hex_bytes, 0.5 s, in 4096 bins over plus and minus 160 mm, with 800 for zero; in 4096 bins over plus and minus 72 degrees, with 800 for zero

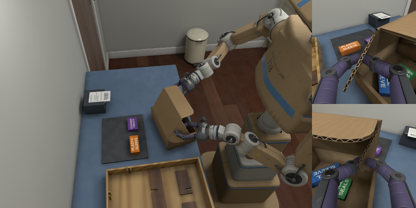R 65 900 840, -79 31 -52, -55 0 83, 1, tips 0 -8 146, 0 10 146. L 96 894 639, -90 30 31, 32 0 95, 0, tips 0 3 143, 0 -12 147. Base. Camera 1041, 0 75 66, 100 0 0

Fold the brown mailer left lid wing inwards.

6468157AF81F7FF800FFF80080080080080080063F7EB7C27ED8097FDFFF800800800800800800800800800
